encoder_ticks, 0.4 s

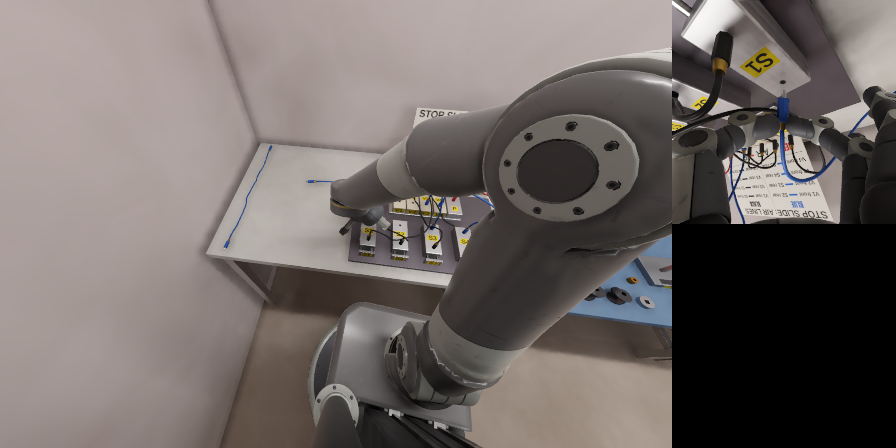R joints -7 10 32 137 -79 45 30, 475 146 918, 50 -25 -83, 57 81 10, 5, tips 0 -16 159, 30 93 177, 0 12 161, -30 92 177. Torso joints 689. Base. Head 13 57. Camera 8 172 1545, 53 12 -84, 22 -98 0
1968,2163,2414,3611,1148,2563,2387,5,0,-16,159,30,93,177,0,12,161,-30,92,177,689,0,0,2048,2191,2698

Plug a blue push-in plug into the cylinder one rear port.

1952,2191,2404,3616,1088,2578,2441,0,0,-7,153,30,94,176,0,-2,153,-30,94,176,689,0,0,2048,2191,2698
